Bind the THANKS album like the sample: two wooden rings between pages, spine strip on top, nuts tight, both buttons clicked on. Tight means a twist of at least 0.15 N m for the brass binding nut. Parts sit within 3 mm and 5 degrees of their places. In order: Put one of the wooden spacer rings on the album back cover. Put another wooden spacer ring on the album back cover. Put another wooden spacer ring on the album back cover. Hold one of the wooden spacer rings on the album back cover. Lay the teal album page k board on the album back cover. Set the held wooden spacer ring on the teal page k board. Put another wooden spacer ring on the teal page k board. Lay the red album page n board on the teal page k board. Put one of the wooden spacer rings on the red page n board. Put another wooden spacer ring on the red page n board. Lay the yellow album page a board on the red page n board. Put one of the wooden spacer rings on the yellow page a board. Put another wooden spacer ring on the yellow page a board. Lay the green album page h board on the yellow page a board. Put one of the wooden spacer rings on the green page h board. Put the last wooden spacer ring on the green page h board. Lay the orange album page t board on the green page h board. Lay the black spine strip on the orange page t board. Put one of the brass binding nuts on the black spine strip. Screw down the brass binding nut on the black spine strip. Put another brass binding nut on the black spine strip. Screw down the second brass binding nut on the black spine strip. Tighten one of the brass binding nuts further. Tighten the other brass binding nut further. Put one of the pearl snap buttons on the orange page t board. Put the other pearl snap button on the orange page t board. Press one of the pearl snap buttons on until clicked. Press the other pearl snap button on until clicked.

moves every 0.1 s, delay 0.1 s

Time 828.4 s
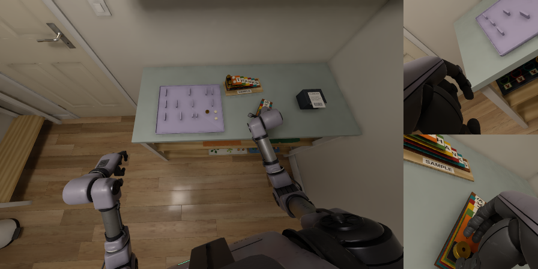C569 R582674337501600499528501596031t515524624i523570625m505570625r489541564l473538558e593646237 L410660272500600500514500401015t515475609i523433609m505457574r489460566l473462559e431649179 E483569

R500500500500441501500
R500500499500441502500
R500499500500442502500
R501499500500441502500
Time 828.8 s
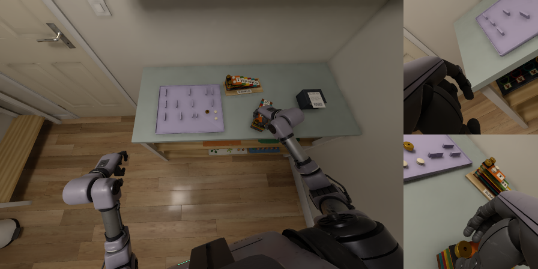C569 R582674337501600499448501585031t515524624i523570625m505570625r489540566l473538559e618630239 L410660272500600500514500401015t515475609i523433609m505457574r489460566l473462559e431649179 E483569

R502499501500441501500
R501499501500442501500
R500498501499443502500
R499500500499449502500
